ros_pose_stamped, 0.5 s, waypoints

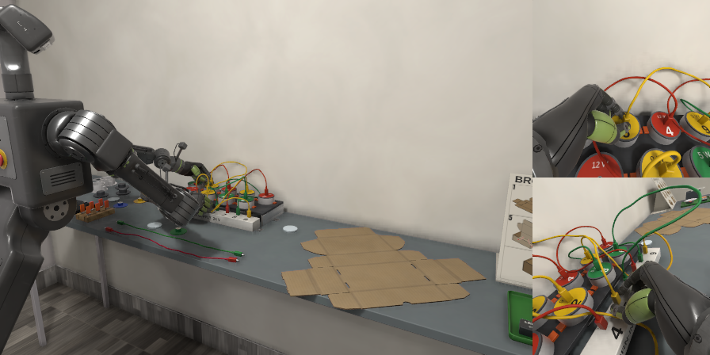R 576 -117 850, 81 6 -58, 15 -98 11, 9, tips 15 30 125, 15 64 125, 6 44 74, -10 40 66, -22 39 59. L 725 -20 892, 22 -68 -70, -97 -21 -9, 0, tips 17 -38 124, 16 -58 125, 6 -45 62, -10 -43 56, -22 -42 51. Base. Camera -522 -1027 1339, 83 49 -26, 51 -86 0
right_pose: {position: {x: 0.5765, y: -0.1167, z: 0.8504}, orientation: {x: 0.884, y: 0.093, z: 0.458, w: 0.014}}
right_gripper: {position: 0.0088}
right_thumb: {thumb_x: 0.0153, thumb_y: 0.0301, thumb_z: 0.1247}
right_index: {index_x: 0.0154, index_y: 0.0641, index_z: 0.1255}
right_middle: {middle_x: 0.0061, middle_y: 0.0436, middle_z: 0.0738}
right_ring: {ring_x: -0.0099, ring_y: 0.0402, ring_z: 0.0655}
right_little: {little_x: -0.0215, little_y: 0.0392, little_z: 0.0593}
left_pose: {position: {x: 0.7254, y: -0.0195, z: 0.8924}, orientation: {x: 0.708, y: -0.592, z: 0.327, w: 0.207}}
left_gripper: {position: 0.0000}
left_thumb: {thumb_x: 0.0166, thumb_y: -0.0381, thumb_z: 0.1236}
left_index: {index_x: 0.0163, index_y: -0.0580, index_z: 0.1255}
left_middle: {middle_x: 0.0061, middle_y: -0.0450, middle_z: 0.0622}
left_ring: {ring_x: -0.0103, ring_y: -0.0427, ring_z: 0.0560}
left_little: {little_x: -0.0216, little_y: -0.0420, little_z: 0.0511}
base: {forward: 0.0000, left: 0.0000, turn_left: 0.000}

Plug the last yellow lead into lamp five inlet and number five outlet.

right_pose: {position: {x: 0.5570, y: -0.1133, z: 0.8740}, orientation: {x: 0.889, y: 0.118, z: 0.442, w: 0.025}}
right_gripper: {position: 0.0091}
right_thumb: {thumb_x: 0.0145, thumb_y: 0.0297, thumb_z: 0.1248}
right_index: {index_x: 0.0153, index_y: 0.0638, index_z: 0.1254}
right_middle: {middle_x: 0.0060, middle_y: 0.0439, middle_z: 0.0740}
right_ring: {ring_x: -0.0100, ring_y: 0.0408, ring_z: 0.0649}
right_little: {little_x: -0.0211, little_y: 0.0393, little_z: 0.0594}
left_pose: {position: {x: 0.7263, y: -0.0192, z: 0.8943}, orientation: {x: 0.708, y: -0.591, z: 0.325, w: 0.206}}
left_gripper: {position: 0.0035}
left_thumb: {thumb_x: 0.0149, thumb_y: -0.0306, thumb_z: 0.1242}
left_index: {index_x: 0.0150, index_y: -0.0626, index_z: 0.1249}
left_middle: {middle_x: 0.0061, middle_y: -0.0440, middle_z: 0.0695}
left_ring: {ring_x: -0.0102, ring_y: -0.0409, ring_z: 0.0620}
left_little: {little_x: -0.0208, little_y: -0.0399, little_z: 0.0578}
base: {forward: 0.0001, left: -0.0002, turn_left: 0.000}
